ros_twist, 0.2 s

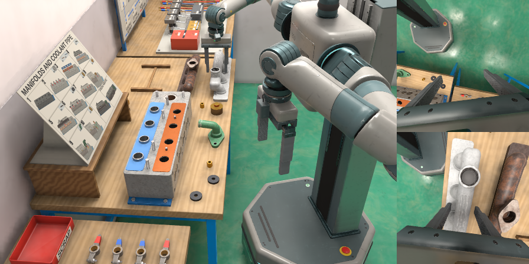R 302 -492 52, 0 0 -100, 96 -28 0, 72. L 353 400 290, 0 0 -100, -7 100 0, 128. Base. Camera 659 1167 970, -12 -79 -60, -98 18 -4

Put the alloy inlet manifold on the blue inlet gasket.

right_twist: {linear: {x: 0.000, y: 0.000, z: 0.000}, angular: {x: 0.00, y: 0.00, z: 0.00}}
right_gripper: {position: 0.036}
left_twist: {linear: {x: 0.000, y: 0.000, z: 0.000}, angular: {x: 0.00, y: 0.00, z: 0.00}}
left_gripper: {position: 0.128}
cmd_vel: {linear: {x: 0.000, y: 0.000}, angular: {z: 0.00}}
